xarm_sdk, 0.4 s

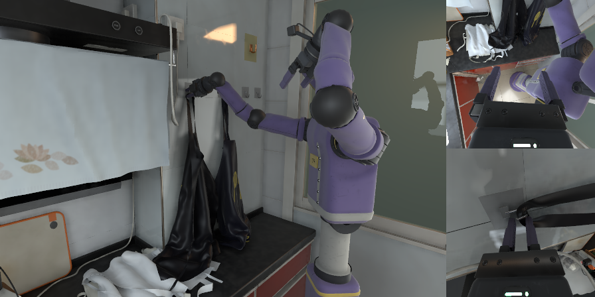R 521 -380 1545, 68 -69 -26, -18 18 -97, 17. L 191 77 1558, 31 -67 -68, -88 -46 6, 68. Camera 417 833 1506, -4 -98 -17, -100 4 1
right.set_servo_cartesian([521.3, -379.7, 1544.8, -104.8, -0.1, -135.1])
right.set_gripper_position(208)
left.set_servo_cartesian([191.1, 77.2, 1558.4, 175.3, -46.9, -58.8])
left.set_gripper_position(850)

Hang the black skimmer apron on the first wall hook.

right.set_servo_cartesian([494.2, -359.6, 1540.9, -104.5, 0.2, -135.1])
right.set_gripper_position(346)
left.set_servo_cartesian([191.2, 77.2, 1558.4, 175.3, -46.9, -58.8])
